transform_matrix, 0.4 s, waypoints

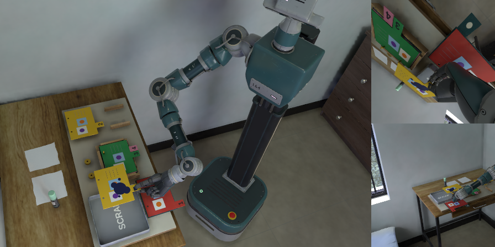R 586 -161 836, 88 -48 2, -6 -14 -99, 0, tips 16 42 124, 23 54 125, 6 52 124, -10 43 56, -22 42 51. Base. Camera 1039 298 2010, -54 -35 -77, -64 76 10
matrix: -0.475 -0.056 0.878 0.586 -0.867 -0.139 -0.478 -0.161 0.149 -0.989 0.017 0.836; gripper: 0.000; thumb: 0.016 0.042 0.124; index: 0.023 0.054 0.125; middle: 0.006 0.052 0.124; ring: -0.010 0.043 0.056; little: -0.022 0.042 0.051
base: 0.000 0.000 0.000

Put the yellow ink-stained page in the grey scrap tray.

matrix: -0.470 -0.197 0.861 0.653 -0.863 -0.101 -0.494 -0.100 0.184 -0.975 -0.122 0.834; thumb: 0.018 0.081 0.101; index: 0.020 0.038 0.118; middle: 0.005 0.036 0.115; ring: -0.010 0.043 0.055; little: -0.021 0.041 0.052
